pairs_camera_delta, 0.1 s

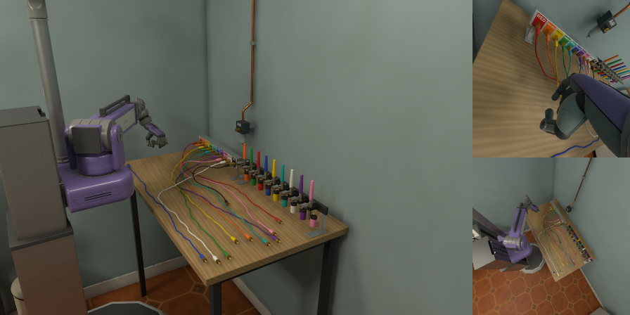R -402 -44 1881, -15 96 24, 99 15 3, 6, tips 18 30 104, 18 66 105, 6 36 87, -8 32 78, -18 32 71. Base. Camera 742, 0 -93 -36

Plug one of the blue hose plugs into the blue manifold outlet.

position x=-64 y=+9 z=+15 rotation rx=+0.8 ry=-10.0 rz=-4.7 grip=-1 thumb thumb_x=+0 thumb_y=+0 thumb_z=+0 index index_x=+0 index_y=+0 index_z=+0 middle middle_x=+0 middle_y=+0 middle_z=+0 ring ring_x=+0 ring_y=+0 ring_z=-1 little little_x=+0 little_y=+0 little_z=+0 | base forward=+0 left=+0 turn_left=+0.0
